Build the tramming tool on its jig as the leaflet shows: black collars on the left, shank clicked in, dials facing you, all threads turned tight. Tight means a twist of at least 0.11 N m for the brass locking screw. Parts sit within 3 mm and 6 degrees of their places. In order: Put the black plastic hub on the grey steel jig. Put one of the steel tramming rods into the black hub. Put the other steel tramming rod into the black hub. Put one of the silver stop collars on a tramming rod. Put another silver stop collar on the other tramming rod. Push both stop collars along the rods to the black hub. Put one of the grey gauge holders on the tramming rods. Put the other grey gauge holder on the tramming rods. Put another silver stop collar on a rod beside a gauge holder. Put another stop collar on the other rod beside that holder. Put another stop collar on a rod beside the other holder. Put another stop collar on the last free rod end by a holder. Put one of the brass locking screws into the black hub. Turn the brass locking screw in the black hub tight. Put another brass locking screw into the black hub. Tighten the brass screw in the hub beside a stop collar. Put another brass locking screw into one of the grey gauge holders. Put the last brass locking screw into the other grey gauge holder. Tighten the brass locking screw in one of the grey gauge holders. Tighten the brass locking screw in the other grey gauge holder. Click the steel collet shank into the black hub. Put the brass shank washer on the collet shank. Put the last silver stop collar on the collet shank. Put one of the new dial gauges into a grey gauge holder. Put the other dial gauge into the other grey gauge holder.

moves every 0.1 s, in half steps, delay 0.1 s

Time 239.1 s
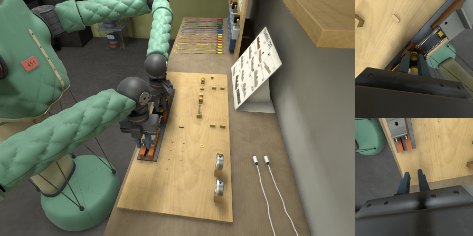C543 R465641373501600500599499486021e377577282 L473657440500600500403500475021e466575564

hold
hold
L498498502500500500500
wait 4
L498498502500500500510
L498498502500500500508
hold
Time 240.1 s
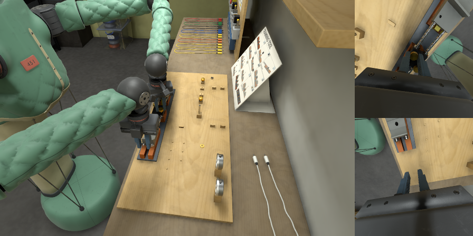C543 R465641373500600500599499486021e377577282 L473657440500600500402500480021e466576564

hold
L498496502500480500500
L496498502500440500500
L496498502500404500500e503508490
L498500502500390500500
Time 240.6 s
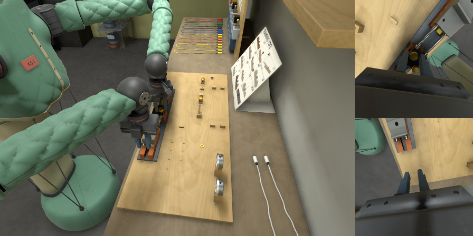C543 R465641373500600500599499486021e377577282 L473658440500600500411500454029e466576564

L498498502500386500500e503504490
L498498502500388500500
L498496502500388500500e503504490
L498498502500386500500
L498496502500384500500e503504490
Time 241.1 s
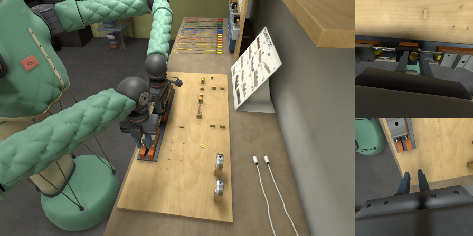C543 R465641373500600500599500486021e377577282 L473658440500600500492500400029e466576564

L498498502500386500500
L498496502500386500500e501502494
L498498502500386500500
L498496502500386500500
L498496502500386500500e503504492
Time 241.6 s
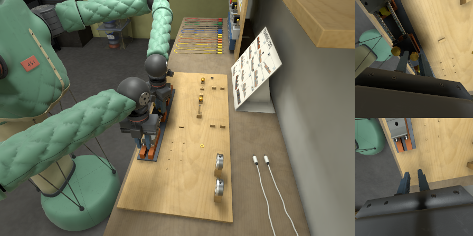C543 R465641373501600500599499486021e377578282 L473658440500600500581500441029e465576564

L498498504500386500500
L498496502500386500500e503502490
L496498502500402500483
L498498500500446500500
L498498502
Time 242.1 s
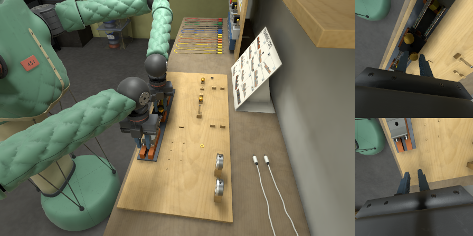C543 R465641373500600500599499486021e377577282 L473658440500600500595500530025e466575564

hold
L498498502500518500500
L498498502500560500500
L498498502500598500500e503504490
L498498502500616500500
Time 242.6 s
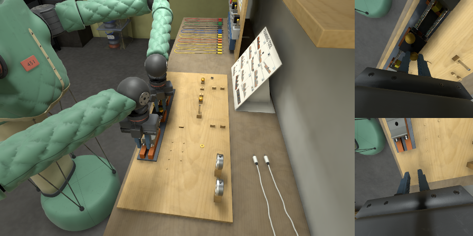C543 R465641373500600500599499486021e377577282 L473658440500600500600500505021e466576564

L498498502500616500500
L498498502500618500500e503510492
L496498502500620500500
L496498502500618500500e503506492
L496498502500618500500
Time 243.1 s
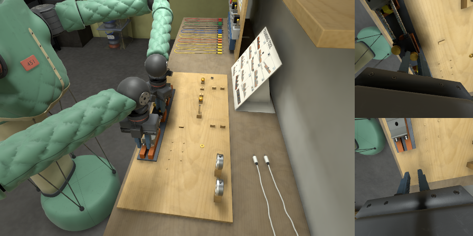C543 R465641373500600500599500486021e377577282 L473658440500600500555500417021e466576564

L496498502500618500500e502502496
L496498502500618500500
L496498502500620500500e502506496
L496498502500616500500
L496498502500584500500
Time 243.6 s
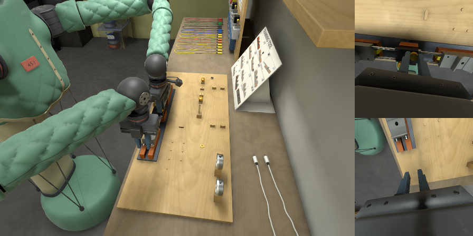C543 R465641373501600500599499486021e377578282 L473658440500600500456500410021e465576564

L496498502500542500500
hold
hold
L498498502500514500500e503502492
L498498502500526500500
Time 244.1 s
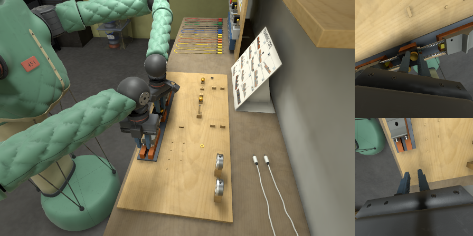C543 R465641373500600500599499486021e377578282 L473658440500600500432500427021e466576564

L498498502500520500500
hold
hold
L498498502500502500510
L498498502500502500508
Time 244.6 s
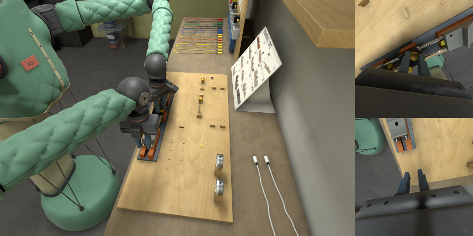C543 R465641373500600500599500486021e377577282 L473658440500600500424500435021e466576564

hold
hold
hold
hold
R513502531500492500500 L499472506
R530508562500482500503 L499452514
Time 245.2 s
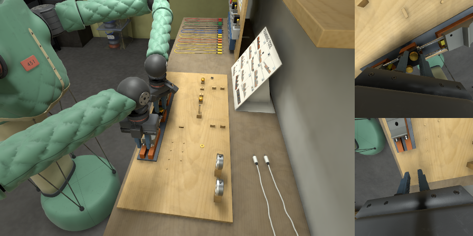C543 R465641373501600500599499487021e379577283 L473658440500600500424500435029e465575564

R549514596500468500500 L507456552498496500500e484480542
R561518617498454500505 L512474593498492500500
R568520628498440500500e626506587 L517482627500488500500
R566520629500428498504e621510598 L516486639500486500500
R566520627500414498500e613512600 L519484641500482500500
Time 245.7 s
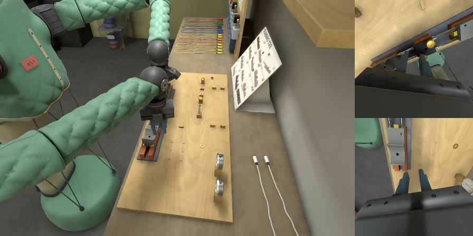C543 R481647403500600499595500532030e407578302 L477649464500600500429500430029e456571587

R564522625500404500504e610520608 L517484641500478500500
R566518625500396500500e602522611 L519480641502474500500
R565522623502394500500e593524614 L517486641502472502500
R565522623502398498500e585524619 L519486637502472502500e424516591
R568522624500402498500 L519484641500472500500e418514588
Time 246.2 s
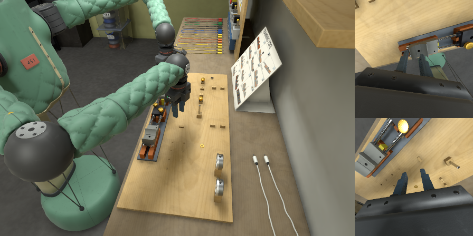C543 R497652432500600500542500591034e431582329 L481647497500600500444500417029e435573616

R568516624500412498500 L521478641500474500500e415506584
R563524621500424500500 L517488639502478500500e418516574
R565522621502436500500 L518484637502482500500e421514563
R565522617502448498500 L518484633502484500500e425512555
R550526592500466498500 L514484615502488500500
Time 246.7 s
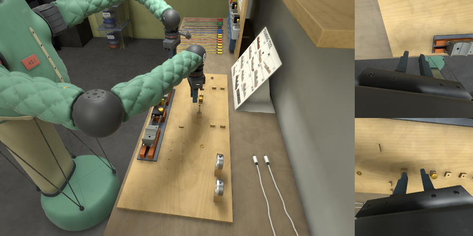C543 R516659468500600500470500595034e447587362 L488643537500600499464499407029e411575637

R531528559500480498500 L510488583502494500500
R514518523 L506490544
R504506504
hold
hold
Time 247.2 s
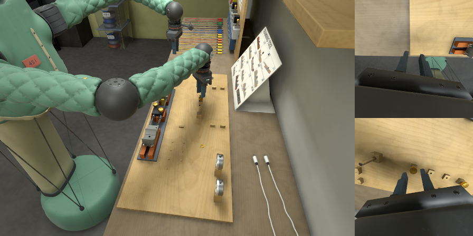C543 R521663476500600499462501592034e450590371 L489641549500600500466500406029e404577641

hold
hold
hold
hold
R497496494 L497494492
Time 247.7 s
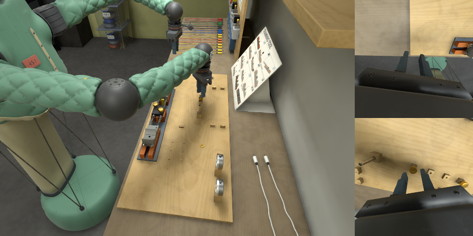C543 R521663476500600499462501592034e450590371 L489642549500600500466500406029e404577641

hold
hold
hold
R498500498
R498508496
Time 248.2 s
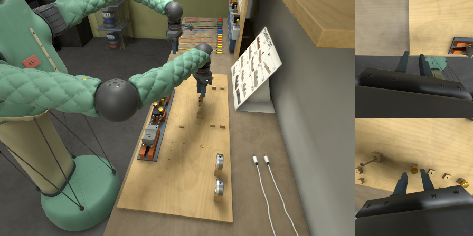C543 R521664475500600500462501592034e450590371 L489641548500600500466500406029e404576641

R498520496
R498526496 L498496496
R498524498
R498514498
hold
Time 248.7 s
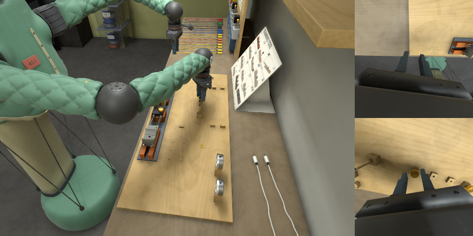C543 R521669475500600500462500592034e450593371 L489641548500600500466500406029e404576641

hold
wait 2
R498496498500500500475
hold
hold
R498498498
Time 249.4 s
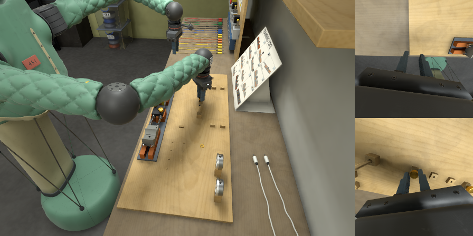C543 R521669475500600499462501592021e450593371 L489641548500600500466500406029e404576641

hold
hold
R498472498 L513504487500472500500
R495450494 L530512475500442500500e544496474
R480446474 L539518466500414500500e555492465
R455462448 L539520466500398500503
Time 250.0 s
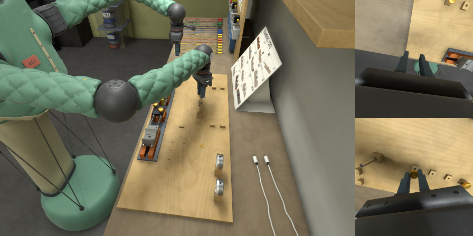C543 R520662473500600499462501592020e449589368 L495644544499600500501500400029e410575637

R430470420 L535518469500388498500
R415474403 L532512471502386498500e549502465
R406480394 L526510476500386500500e543500468
R406480392 L524510478500388500500e541500468
R406484394 L523512484500388500500e536508473
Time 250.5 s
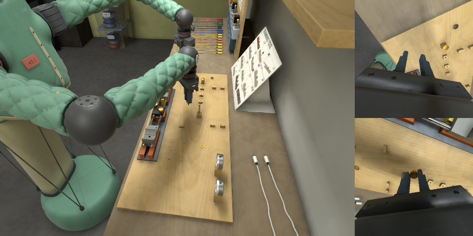C543 R500657450501600500462501592020e438584340 L503648537500600500584500446032e419575631

R408480392500500502500 L522510482500388500500e536502471
R406482394e429494398 L520510482500388500500e536502471
R408482394e425494404 L520508482500388500503e537504469
R419480407e430492416 L520504482500388498500e532500473
R428488418e438500433 L520510482500386498500e534506471
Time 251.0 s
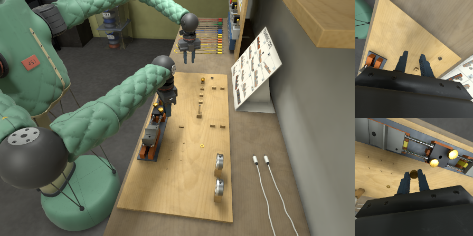C543 R477653423501600500462500592020e418581312 L509652533500600500591500542033e425575626

R449502444 L520508482500388500500e535508469
R469514465 L522510482500388500500e537508467
R487512485 L526510480500388500500e537500465
L526514480500388500500e539506462
L528512477500388500500e541510460
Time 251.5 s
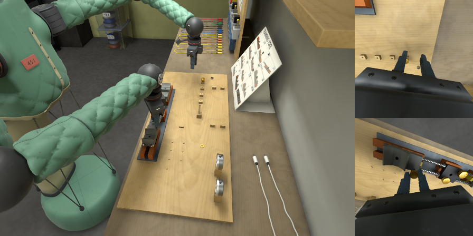C543 R470655415500600500462500592020e411582305 L516655528500600500513500599035e431575620

R496494498 L530512473500388500500e542504456
L537516469500390498500e546504450
L543520464502394498500
L535524469500422500500
L522530480500452500500
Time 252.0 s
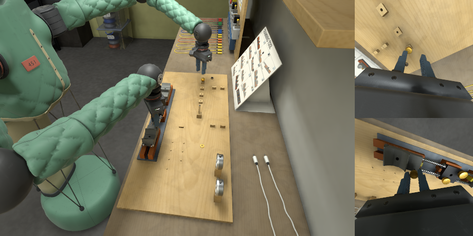C543 R470654415500600500462500592020e410582305 L526661521499600500431499572035e440577611

L509520491500478498500
hold
hold
L496496498500500500500
L498496498
